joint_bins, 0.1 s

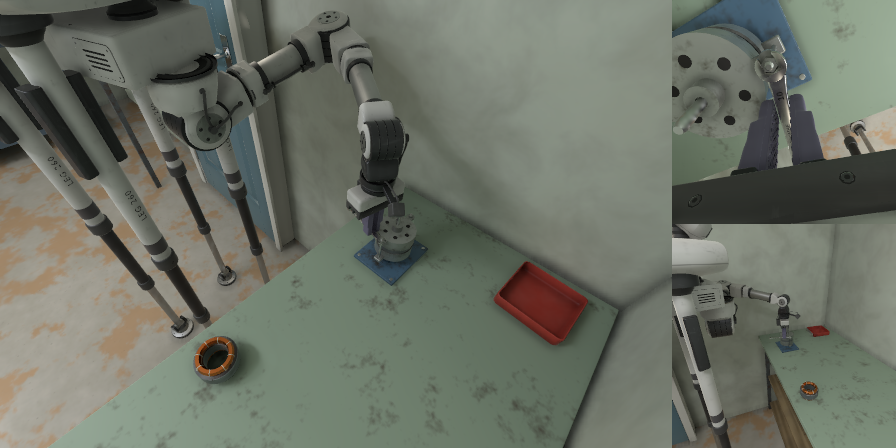R joints -71 104 92 127 80 80 -23, 623 49 106, 1 0 -100, -53 -85 -1, 12. Torso joints 618. Base. Camera 751 -406 624, -29 61 -74, 90 44 1

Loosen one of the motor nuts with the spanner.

129 129 129 129 128 127 113 0 128 128 128 128
